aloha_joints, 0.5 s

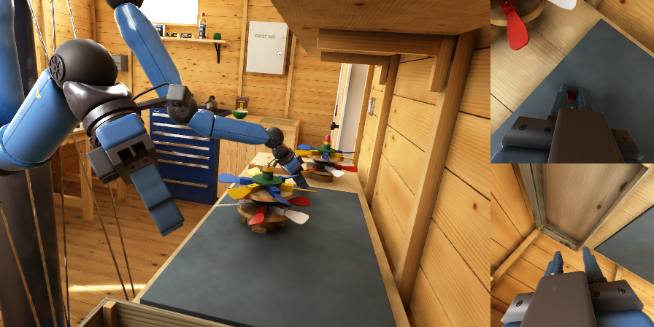R joints 20 -2 129 0 -84 127, 506 -371 254, 64 -23 -73, -34 77 -54, 40. L joints 23 22 59 -6 -44 10, 641 473 39, 53 31 -79, 50 -87 0, 21. Torso joints 836. Base. Camera 660 -696 432, -20 94 -27, 97 22 8
[0.405, 0.391, 1.034, -0.104, -0.772, 0.166, 0.22, 0.351, -0.033, 2.250, 0.002, -1.467, 2.215, 0.42, 0.836, 0.000, 0.000, 0.000]

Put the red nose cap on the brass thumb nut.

[0.325, 0.312, 1.376, -0.066, -1.049, 0.101, 0.00, 0.350, -0.032, 2.249, 0.001, -1.467, 2.215, 0.42, 0.836, 0.000, 0.000, 0.000]
